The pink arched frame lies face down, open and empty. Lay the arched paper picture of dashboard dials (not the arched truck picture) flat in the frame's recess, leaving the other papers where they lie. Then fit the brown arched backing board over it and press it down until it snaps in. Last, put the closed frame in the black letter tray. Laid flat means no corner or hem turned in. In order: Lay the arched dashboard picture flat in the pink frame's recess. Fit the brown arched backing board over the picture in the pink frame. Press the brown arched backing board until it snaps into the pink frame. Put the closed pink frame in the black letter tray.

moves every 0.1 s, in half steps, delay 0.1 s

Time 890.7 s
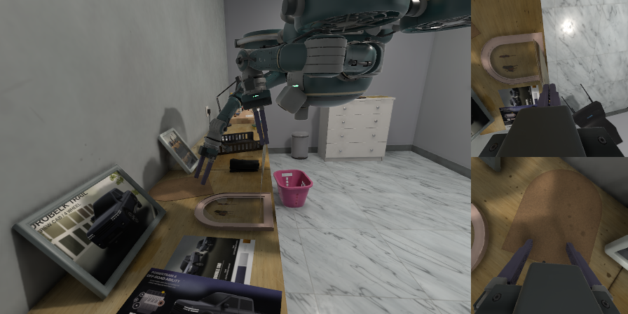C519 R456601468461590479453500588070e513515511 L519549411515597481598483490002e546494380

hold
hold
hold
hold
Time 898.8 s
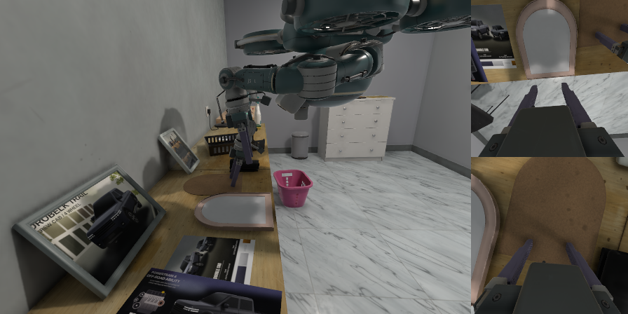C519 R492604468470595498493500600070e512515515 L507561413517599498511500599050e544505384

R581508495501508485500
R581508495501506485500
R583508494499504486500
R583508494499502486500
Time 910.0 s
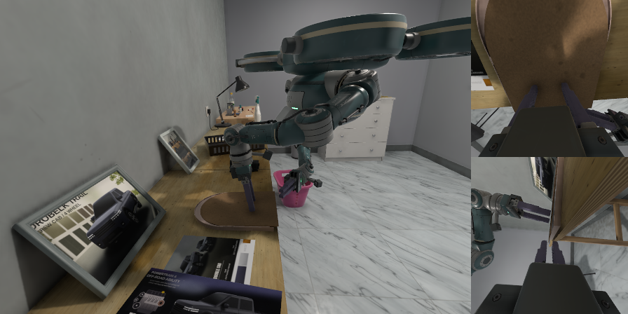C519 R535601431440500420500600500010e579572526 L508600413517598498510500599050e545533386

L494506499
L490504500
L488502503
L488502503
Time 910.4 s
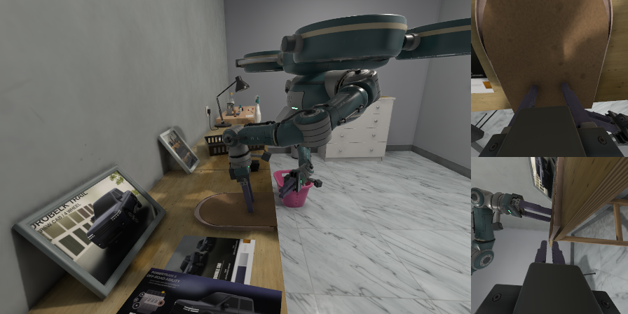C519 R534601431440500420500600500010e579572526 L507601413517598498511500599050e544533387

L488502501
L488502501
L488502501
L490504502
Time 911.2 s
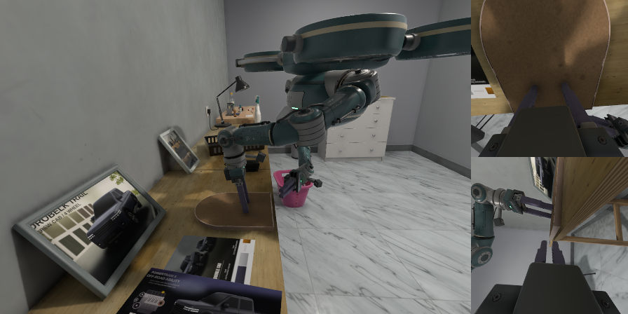C519 R534601431440500420500600500010e579572526 L503602413517598498511500599050e542533390

L500516500
L502516500
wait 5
R501500504
hold
R501500504
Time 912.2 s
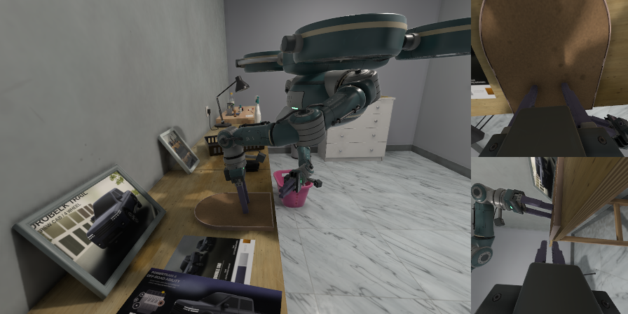C519 R534601431440500420500600500010e579572526 L503602413517598498511500599050e542533390

hold
hold
R511504522500516500530 L512512520500492500500
R521506542500534500500 L525510540500484500500
R530508555500544500500 L539510559500478500500
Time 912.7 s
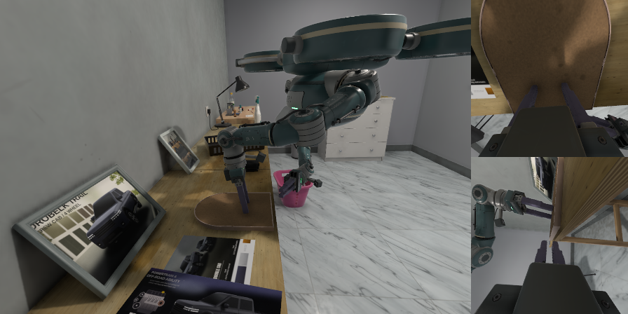C519 R534601431440500420500600500010e581572526 L503602413517599498510500599050e542533390

R531508557500546500500 L545510566500474498500
R530506555500546500500 L546510570500472498500e503512505
R528506555500546500500 L546510572500472498500
R530508555500544500500 L548510571502472498500
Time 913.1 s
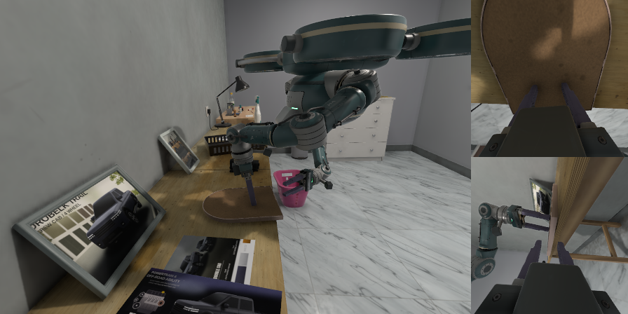C519 R540602443417500444500600500037e593569520 L510602426516599501492500600050e543536390

R530508553500542500500 L548510569502472498500
R519504533500528500500 L547510566500474498500
R509500514 L544508562500476498500
L532496542500484498500
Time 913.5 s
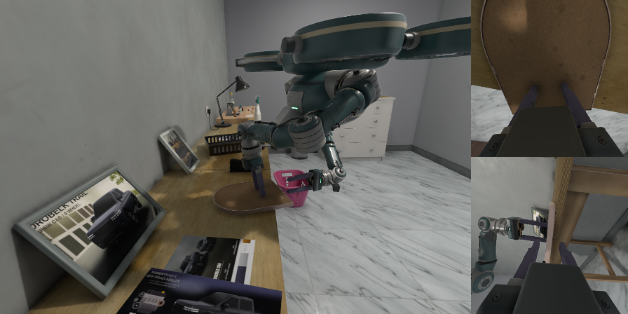C519 R546604452405500468500600500040e598565511 L518602439516599504473500596050e543539393

L516478515
L499444486
L491412469
L489390457e495440466
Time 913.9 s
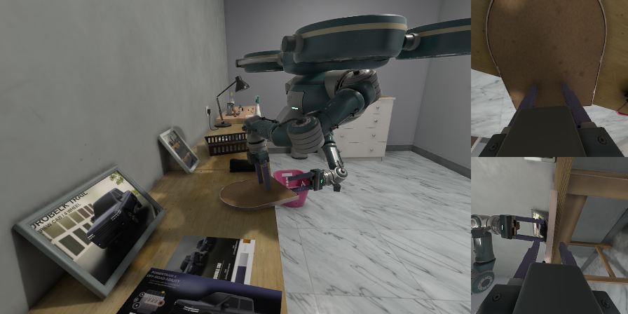C519 R546603453405500469500600500040e599565511 L522597443516599505466500594050e542538394

L487378452e496418462
L486370446e498396464
L487376450e505392468
L493420469e507426484
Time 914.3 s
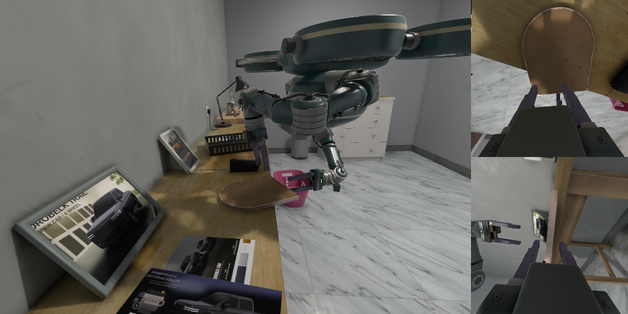C519 R546603453405500469500600500040e599566511 L520577436515599506466500594050e542522386

L497468488
hold
hold
hold
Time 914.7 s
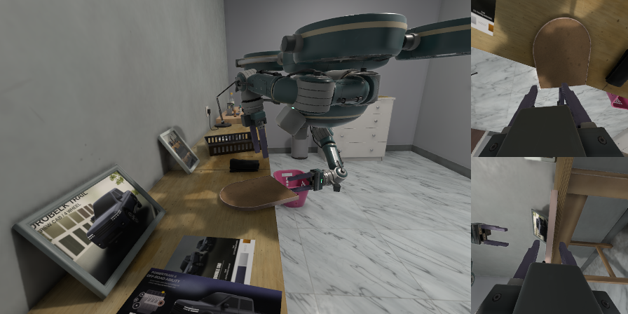C519 R546603453405500469500600500040e599565511 L518563430516599505466500594050e543513384

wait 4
R500502498
hold
hold
hold
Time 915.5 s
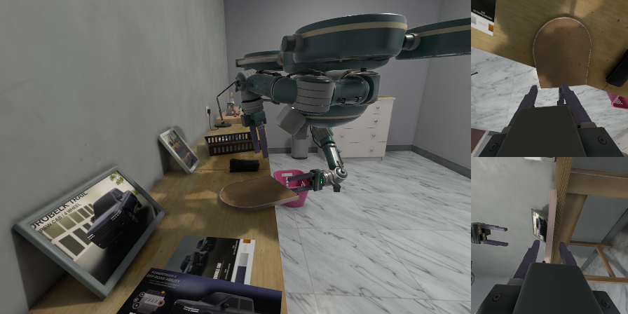C519 R546604452405500469500600500040e598565511 L518563430516599505467500594050e543513384

R484498499500496500500
R469498499500492500484
R458500497500492500500
R459502492500494500500
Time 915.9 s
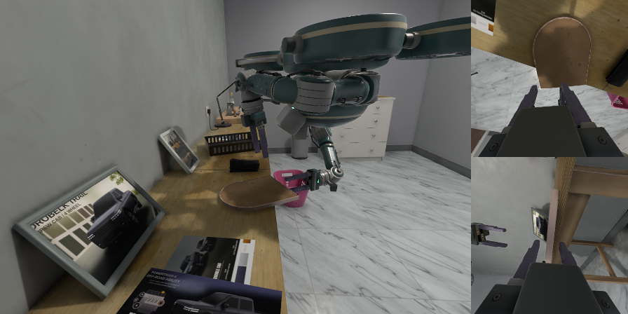C519 R542603452406500466500600500040e598566513 L518563430516599505467500594050e543513384

R463502488
R466500487
R480500492
hold
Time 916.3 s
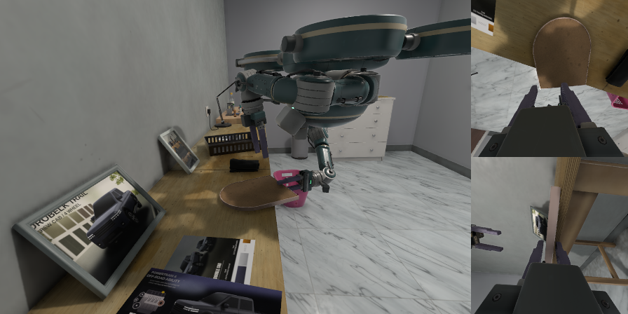C519 R534603450407500464500600500024e594568514 L518563430516599505467500594050e543513384

R500500500
R500500500500500500476
hold
hold
hold
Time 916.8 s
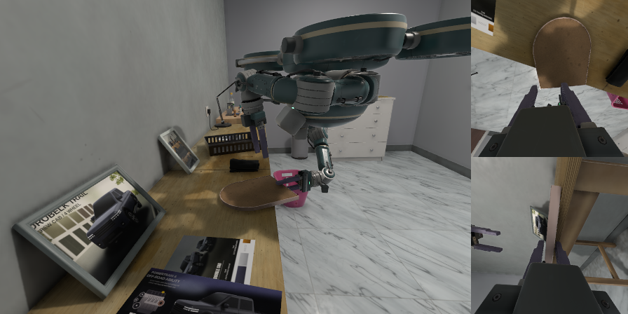C519 R534604450407500465500600500018e594568513 L518563430516599505467500594050e543513384

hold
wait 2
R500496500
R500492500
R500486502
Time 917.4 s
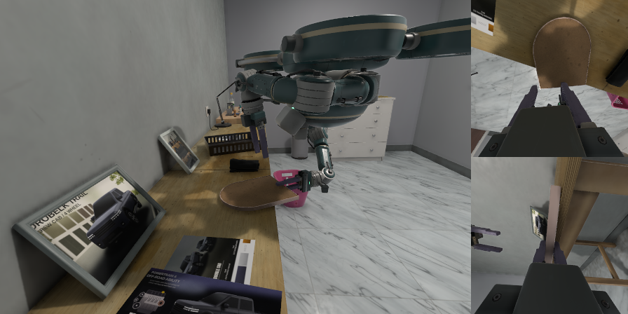C519 R534603450406500465500600500015e594568513 L518563430516599505467500594050e543513384

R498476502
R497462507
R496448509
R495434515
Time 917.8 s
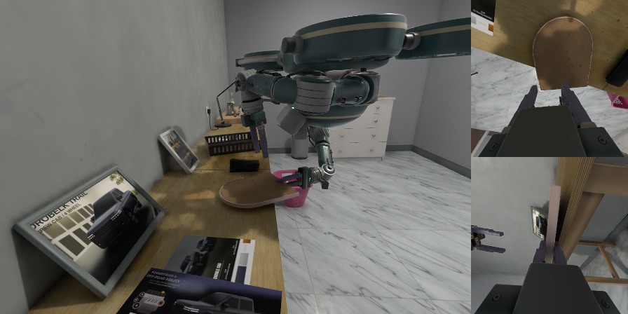C519 R534600450407501464501600500015e597567516 L518563430516599505467500594050e543513384

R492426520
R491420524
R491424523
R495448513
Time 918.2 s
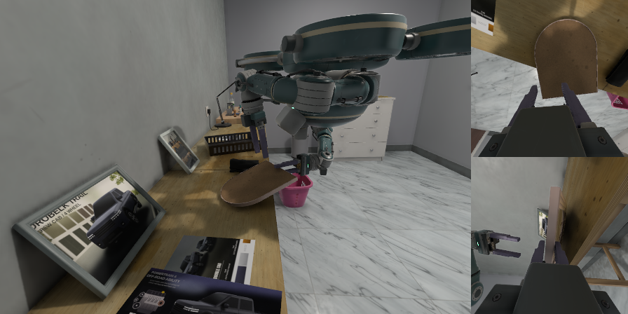C519 R532585454407500464500600500020e603562524 L518563430516599505467500594050e543513384

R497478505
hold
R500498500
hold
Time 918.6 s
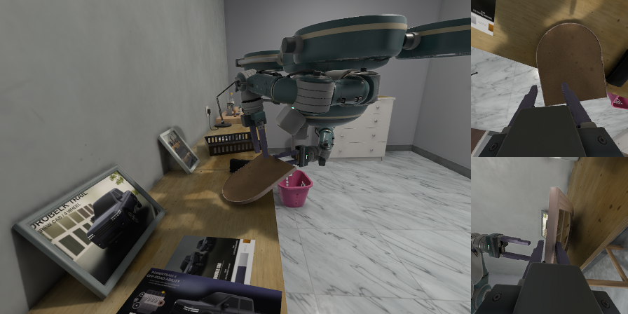C519 R532579456407500464500600500023e606560526 L518563430516599505467500594050e543513384

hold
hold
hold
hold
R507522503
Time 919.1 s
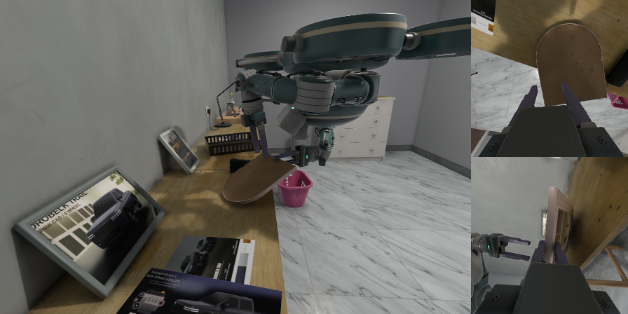C519 R532579456407500464500600500019e606560526 L518563430516599505467500594050e543513384

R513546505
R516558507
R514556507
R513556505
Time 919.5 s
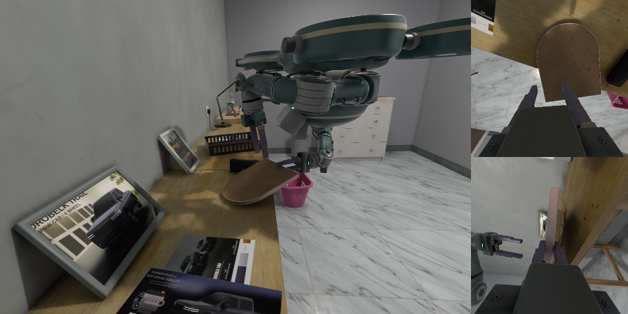C519 R534588457406500465500600500017e604562526 L518563430516599505467500594050e543513384

R513554503
R513550503
R511548504
R509542502
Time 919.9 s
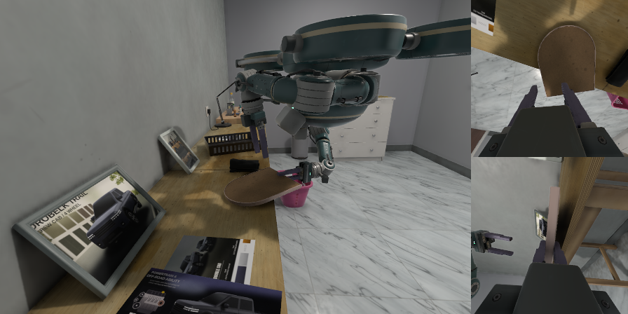C519 R537598458406499465499600500015e599565523 L518563430516599505467500594050e543513384

R506532501502500498510
R504518499502500498509
R502508500
hold
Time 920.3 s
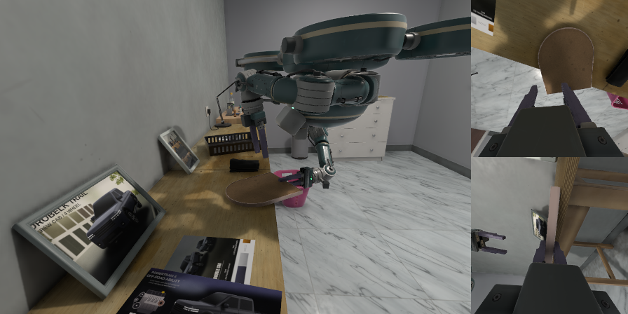C519 R538603458406499465499600500015e597567520 L518563430516599505467500594050e543513384

hold
hold
hold
R493500497
R485500495
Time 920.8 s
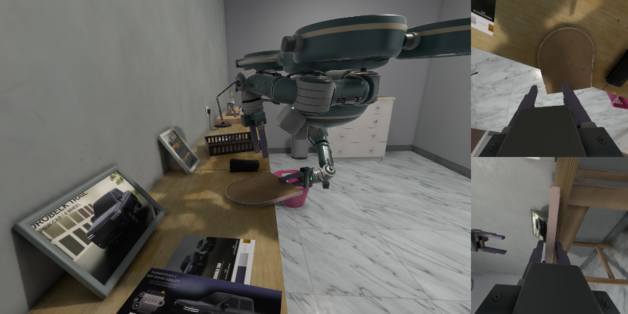C519 R538604458406500465500600500024e597567521 L518563430516599505467500594050e543513384

R480498492
R480498492
hold
R496502499
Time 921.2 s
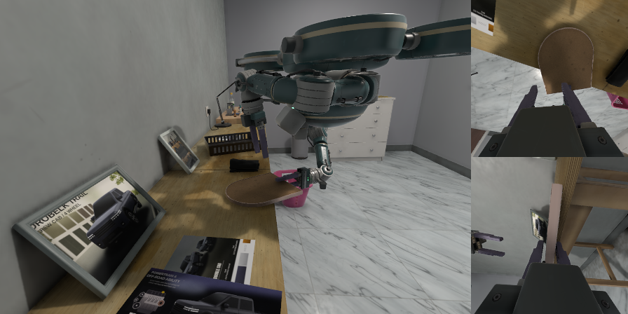C519 R534603456406500465500600500024e596567520 L518563430516599505467500594050e543513384

hold
R500500500500500500476
hold
hold
hold
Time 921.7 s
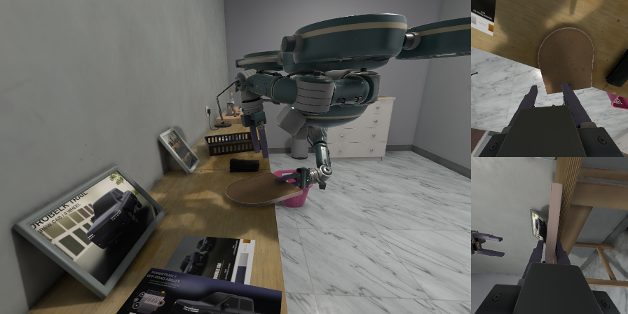C519 R534603456406500465500600500024e595568520 L518563430516599505467500594050e543513384

hold
hold
hold
R500496500
R500492500
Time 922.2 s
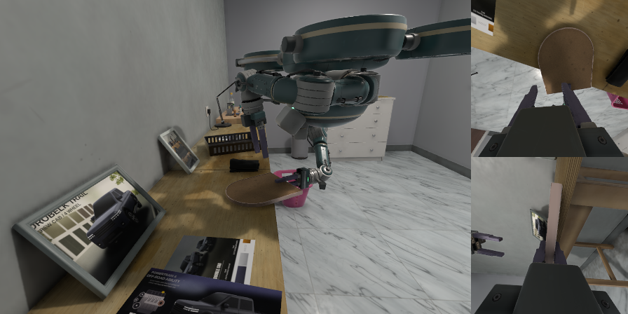C519 R534604456406500465500600500015e595568520 L518563430516599505467500594050e543513384

R500486500
R498478500
R498468500
R496458499
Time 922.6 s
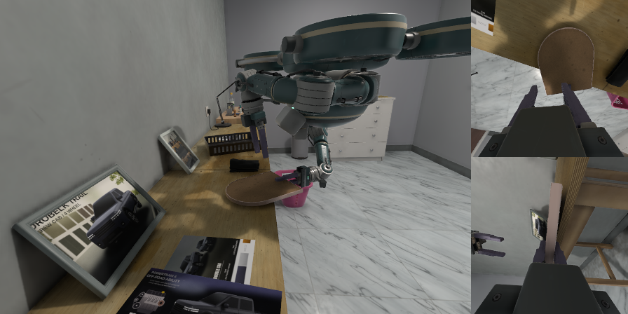C519 R534601456406501465501600501015e597567521 L518563430516599505467500594050e543513384

R496450499
R493442497
R493436497
R493434497
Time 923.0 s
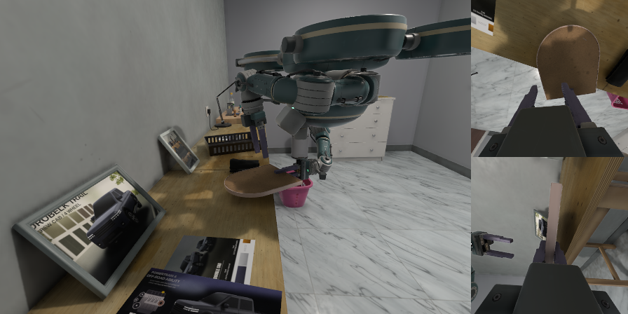C519 R533594456407501465501600501015e601564524 L518563430516599505467500594050e543513384

R491432498
R494446499
R496470499e512492499
Re504498499
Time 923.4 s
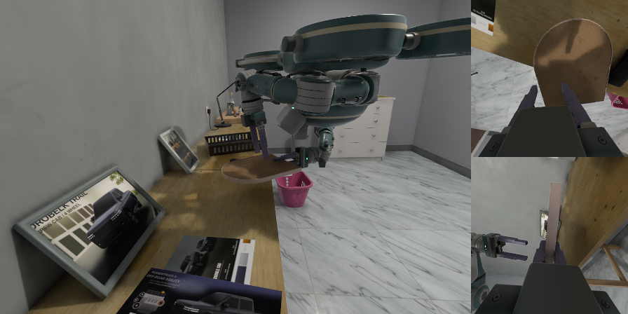C519 R532580456406501465501600501015e606560526 L518563430516599505467500594050e543513384

hold
R500498500498500502500
hold
hold
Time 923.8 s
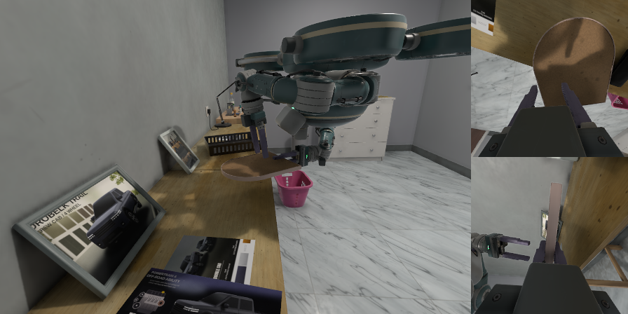C519 R532579456406501465501600501015e607560526 L518563430516599505467500594050e543513384

R500500500498500502500
hold
hold
hold
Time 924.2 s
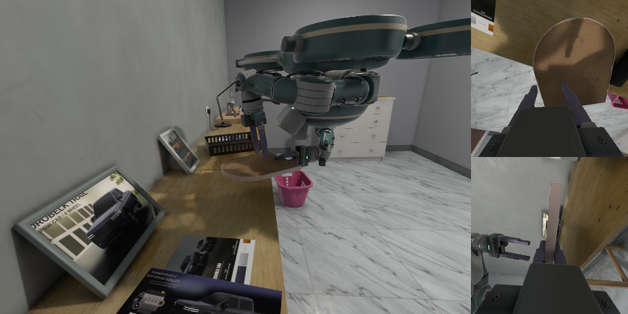C519 R532579456406500465500600500015e606560526 L518563430516599505467500594050e543513384

R490496547500500500500
R480494596500502498500
R474492626502504498500
R474492624502506500500
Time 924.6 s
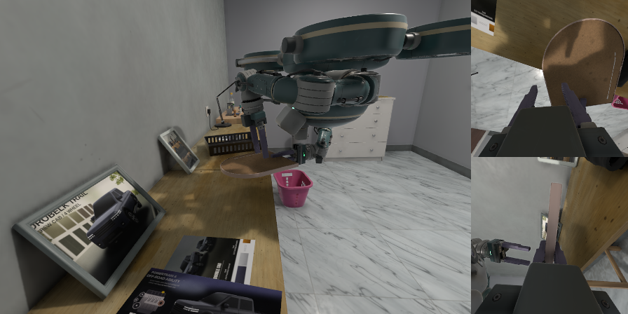C519 R530578464407502464502600500015e607558534 L518563430516599505466500594050e543513384

R473492622500506500500
R474492624500506498500
R474492624502506498500
R475494622502506498500
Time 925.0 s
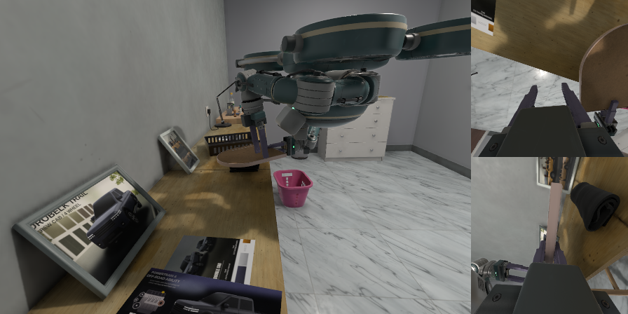C519 R525577489406504467504600501015e603548553 L518563430516599505467500594050e543513384

R475494622e429432587
R475492620500506500500e392428589
R474492614502506498500e358430574
R476494607502506498500e351436549
